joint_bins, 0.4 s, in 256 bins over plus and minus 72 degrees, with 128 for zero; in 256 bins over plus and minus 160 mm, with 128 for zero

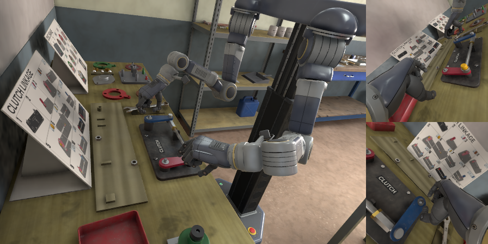R joints -46 22 37 98 -7 -75 -9, 519 -66 75, 4 2 -100, 97 25 5, 16, tips 17 25 106, 17 69 108, 7 43 74, -10 40 66, -22 39 60. L joints 57 27 -26 84 73 -91 -66, 492 291 119, 24 -35 -91, -60 68 -42, 40, tips 15 -9 124, 15 -86 125, 6 -43 74, -10 -40 66, -22 -39 60. Torso joints 659. Base. Camera 741 694 527, -38 -77 -51, -92 36 15

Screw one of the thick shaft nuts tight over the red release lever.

141 118 134 142 164 125 95 44 128 128 128 128 128 128 128 128 128 128 128 128 128 128 128 116 122 122 139 102 149 160 48 128 123 128 128 135 128 128 128 128 128 128 128 128 128 128 128 128 128 128
